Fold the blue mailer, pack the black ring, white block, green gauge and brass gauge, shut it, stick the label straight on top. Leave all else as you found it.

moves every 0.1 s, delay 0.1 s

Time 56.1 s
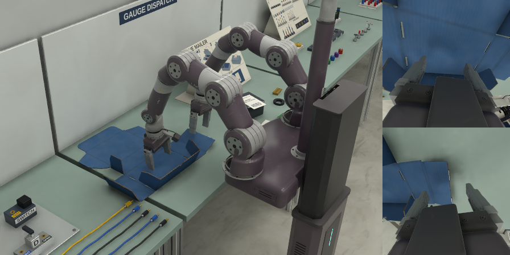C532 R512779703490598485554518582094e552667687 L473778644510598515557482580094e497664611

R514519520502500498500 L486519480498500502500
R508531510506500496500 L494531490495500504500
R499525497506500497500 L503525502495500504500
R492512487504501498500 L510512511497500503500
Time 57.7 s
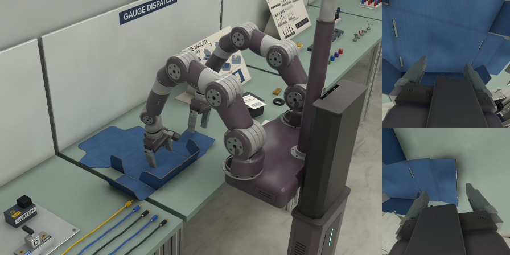C532 R509777699485596477553527580094e552666685 L476776648515596522556473579094e498663611

R490494484503500498500 L512494514497500501500
R494498488506500495500 L508497510494500504500
R509498511505500496500 L492497489496500504500
R523493533 L477493468498500502500
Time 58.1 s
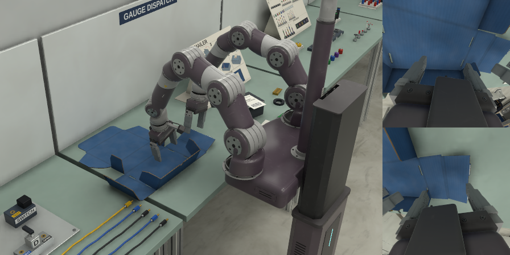C532 R506775693488597481554523581094e550664681 L480774653513598518556478580094e502662615

R522478531503500498500 L478479469497500502500
R514466519506500496500 L488464481495500504500
R508467508505500497500 L499455496495500504500
R503474502 L506456506
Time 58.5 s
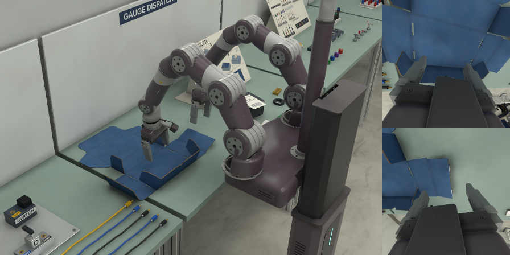C532 R514765705492599488555515582094e558656682 L471763642508599512557485581094e504652606

R501486500 L506473507498500500500
L502491503
hold
hold
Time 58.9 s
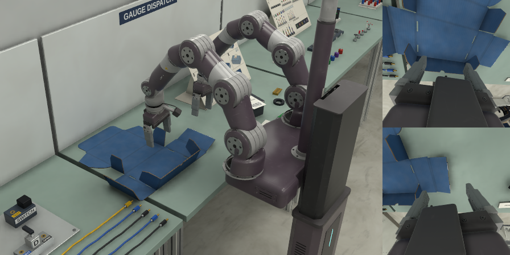C532 R514760706492599488555514582094e558655682 L473754644507599510557488581094e507649606

hold
hold
R502499499 L502498499
hold
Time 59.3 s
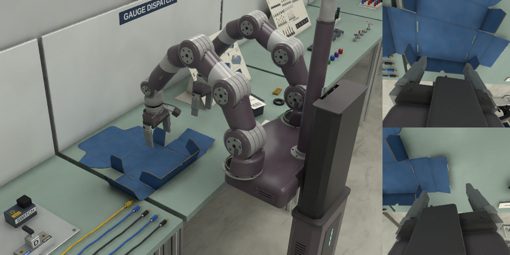C532 R514760706492599488555514582094e558655681 L473753644507599510557488581094e507649606

hold
hold
R499490500502488501500 L514501518498501502500
R495483502505476503500 L527502537496501504500
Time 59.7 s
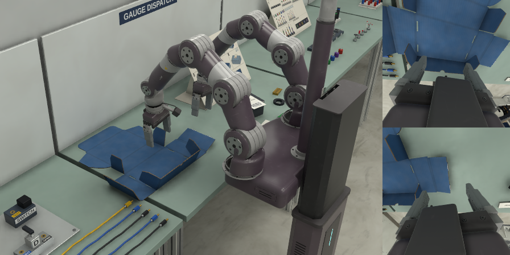C532 R514760705493599488553514584094e559655681 L474753645507599510557488581094e507649606

R489487505506468503500 L532504544495500504500
R483494505507464503500 L532507543495500503500
R479500505507462503500 L525507535496500503500
R479504505507461502500 L517504524498500502500
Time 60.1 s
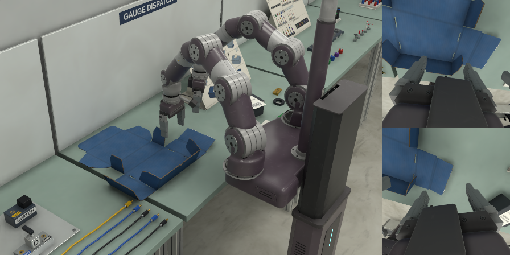C532 R507755708493600495497505600094e556655679 L488756666501600500558499582094e516654621

R479505504508462502500 L509502512
R480506505508462502500 L504500503500500500500
R480506505508461501500
R481506505508463500500
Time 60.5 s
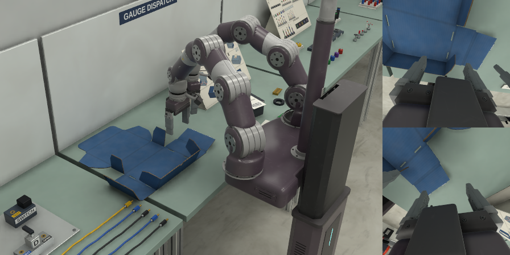C532 R498758710492600502441494580094e550660679 L490757669500600499558501582094e517655623

R485505504506470500500
R489503502504479500500
R495501501503489500500
R499499500
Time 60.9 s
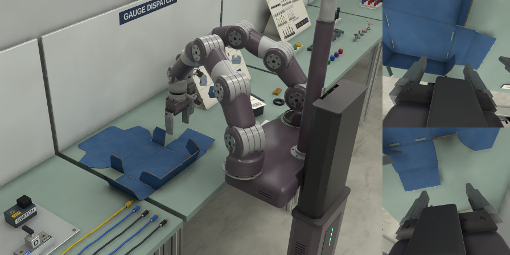C532 R492760712492600505418490556094e547664679 L490757669500600500558500582094e517655623

hold
hold
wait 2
L500499499
R500500499 L499499499
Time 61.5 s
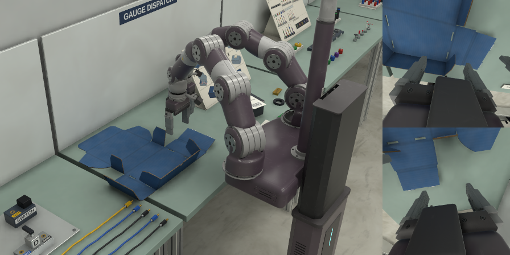C532 R492760712492599506417490555094e547664679 L490757669500600500558500582094e517655623

hold
hold
hold
R509498502499510500500 L488500494502500500460
R519498505497521500500 L474500488503501500460
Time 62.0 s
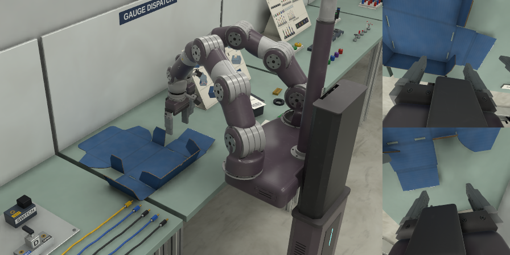C532 R493760712492599506419490557094e548663680 L489757669500600500558500581094e515655622

R526499507496529501500 L463499483504501499465
R530499509495535500500 L456499480504501499500
R532498510495537499500 L453499479505501499500
R534499510495538499500 L453499479505501499500
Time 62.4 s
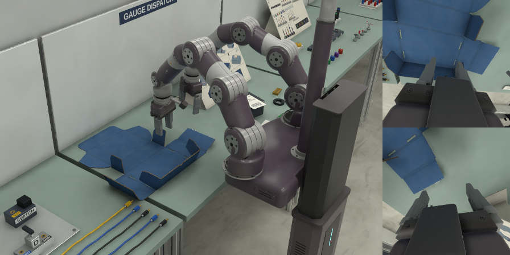C532 R504760716493600503454494589094e554659683 L471757661502600506559494580050e505657616

R534499510495538499500 L453499478505501499500
R533499510496538498500 L453500478504501500500
R533500510496538498500 L452500478504501500500
R532503510496537498500 L452501478505501500500
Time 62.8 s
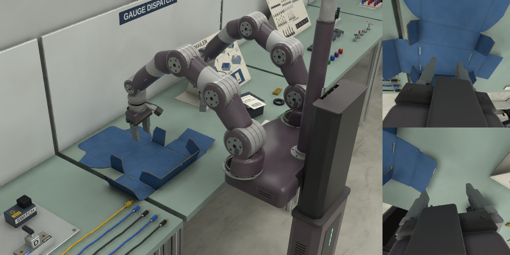C532 R519760721495600499512501599094e561656686 L450757651504599513560487579050e493662609

R527511508496536497500 L455507477504500500500
R520518505497532497500 L460516477502500500500
R511520502498519498500 L473531483
R504517501 L488542489
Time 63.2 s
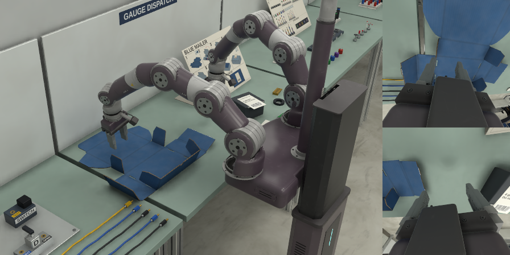C532 R529766724497600496558505581094e563659691 L432762641506598518561482577050e482674604

R502509500 L498539496
L503529501
L504519502
R501499499500500500500 L503512501500500501460
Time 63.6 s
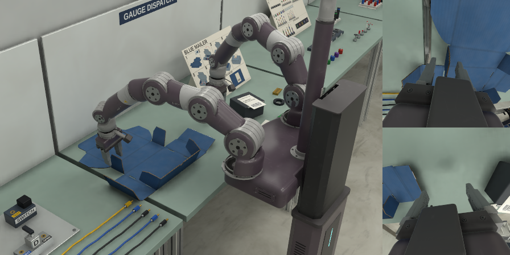C532 R530770724497600496560505580094e563660692 L430778640506598518561483577050e479683605

L502506501500500501460
R500499500 L502502501500500500462
hold
hold
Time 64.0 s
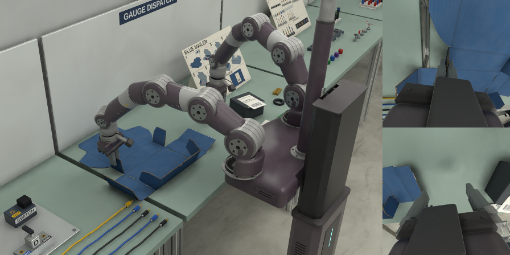C532 R529770725497600495560505580094e563661692 L431780641505598518561483577006e479684606

hold
L507499505
L512499511
L517499516
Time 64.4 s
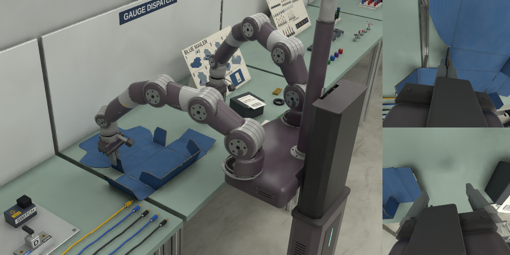C532 R529770724497600496560505580094e563661692 L432780642505598518561483577006e480683607

L520500520
L522500521
L522500521
L522500521
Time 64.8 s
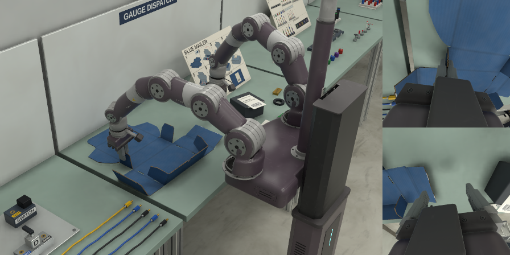C532 R530770725497600495560505580094e563661692 L439780650505598517561483577006e483681611

L521500522
L521500521
L521500520
L517500517
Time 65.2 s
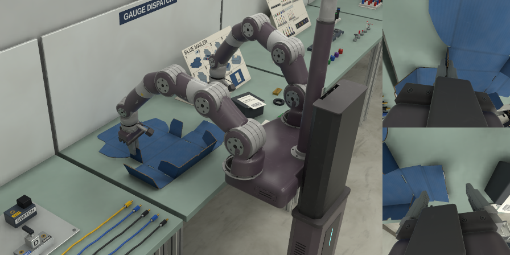C532 R530770725497600495560505580094e563661692 L450780661505598518561483577006e489679619

L512500512500500500540
L506500506500500500540
L502499501501500500523
hold
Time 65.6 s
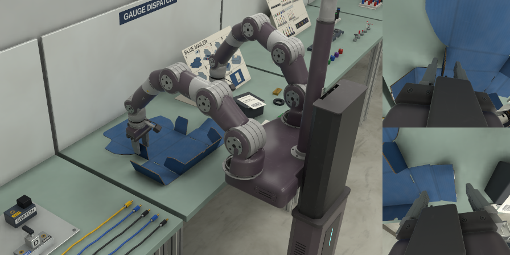C532 R530770725497600495560505580094e563661692 L454780666505598517561484578046e491680621

L500495498
L499477495
L499461490500500500540
L502465478498500500540
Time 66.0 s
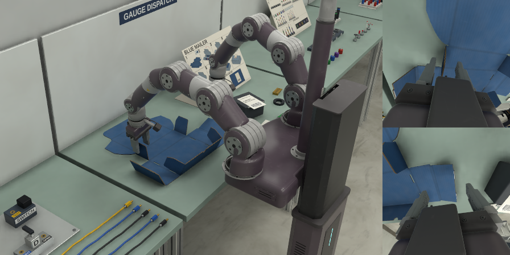C532 R529770725497600495560505580094e563661692 L453774665505598518561483577065e493672618

L505478466496500500514
L506488458495500499500
L507494455495500499500
L508498454495500500500
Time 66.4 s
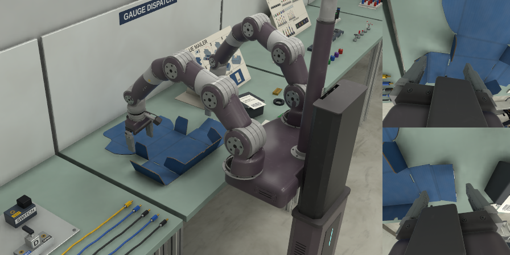C532 R530770725497600495560505580094e563661692 L455766652505599514561486578094e495664612

L509499456496500500500
L507503467496500499500
L504507479
L502506490498500500500
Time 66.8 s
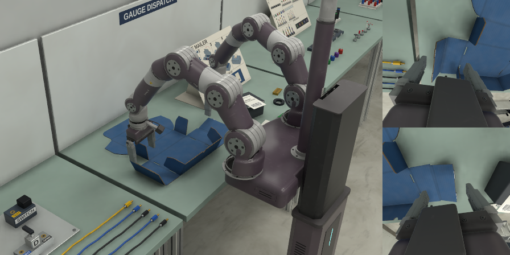C532 R530770724497600495560505580094e563661692 L458766634505600508561490579094e495659604

hold
hold
hold
R501511490499501501500 L504514497501502499500
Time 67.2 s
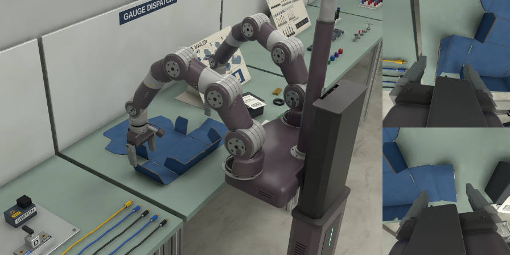C532 R529770725497600495560505580094e563661692 L459768632505600507561491579094e495659604

R501524483497502502500 L506530497503503498500
R500532487496502503500 L508538502503502498500
R499533493497501503500 L510539507
R499523496498500502500 L512530512500500501500
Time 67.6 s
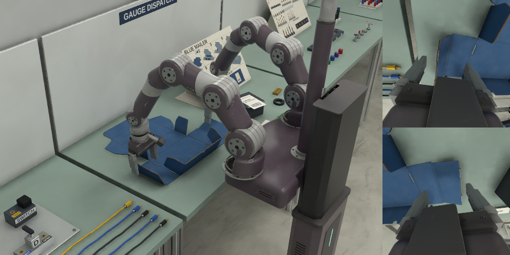C532 R529781719494599491562510578094e560668695 L461781633508599510563487577094e491669607

R499512496 L514519515498500502500
R499504496 L514510515497500503500
R499501497 L513505513497500503500
R498499497 L510502510498500503500
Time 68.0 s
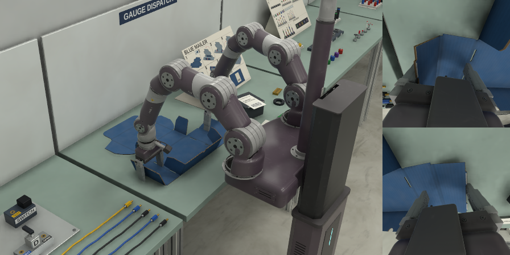C532 R529786718493599490561512578094e558671695 L467789640505600506563492577094e493673615

R497499496 L506501507499500502500
L503500503
L502500501500500500500
hold
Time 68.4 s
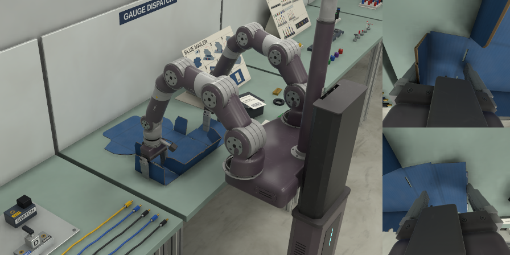C532 R528786718493599490561512578094e558671695 L469790642503600504563495578094e495673616

hold
R499500497499500502500 L503499501
R498500496498500502500 L503499502
R497495495496500503500
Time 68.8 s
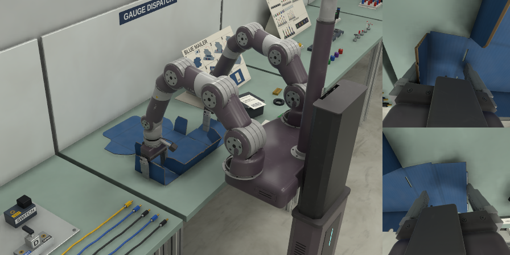C532 R528786718493599490561512578094e558670695 L469790642502600504563496578094e495673617

R496491493494500504500 L503500502
R495488491494500505500
R494487491495500505500 L503500502
R493486490494500505500
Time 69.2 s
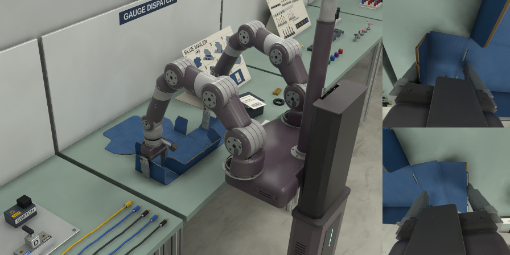C532 R526782716489598485561519577094e560668695 L469790643502600504563496578094e495673617

R493485490494500504476
R495489492496500503500
R497494495497500503500
R499497497
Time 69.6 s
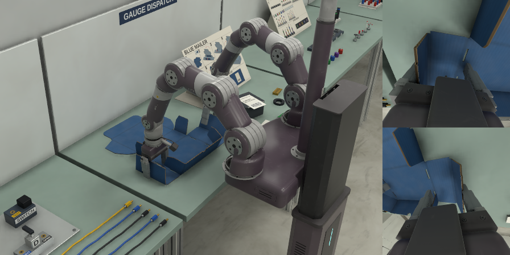C532 R524777712484596478559527576070e561665694 L469790643503600504563495577094e495673617

hold
hold
hold
hold
R498496495499500500480
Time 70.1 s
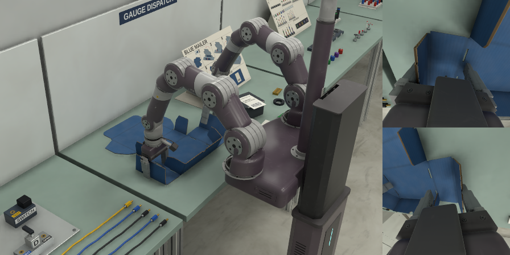C532 R523776712482596477559529575070e562665694 L469790643503600504563495577094e495673617

R494494490498500501500
R487497483
R482503476
R481510475
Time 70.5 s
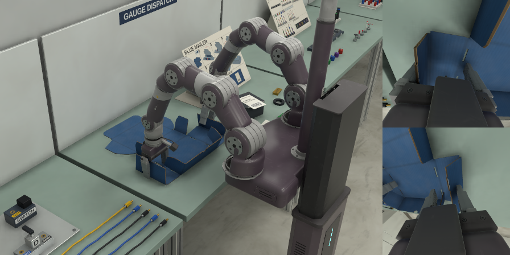C532 R518776705482595476559531575050e559665690 L470790643503600504563495578094e495673617

R484516478
R488519483
R493516490
R504499503
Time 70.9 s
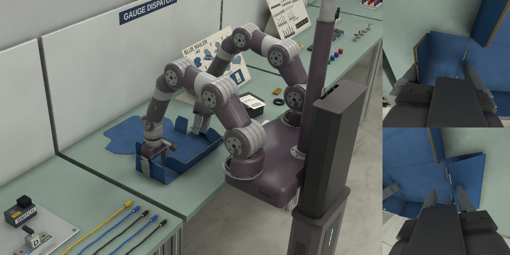C532 R513782698482595475559530575050e554669688 L469790643503600504563495578094e495673617

R513482515500500501540
R516477519502500499540
R516484518503500497526
R514505517506500495500
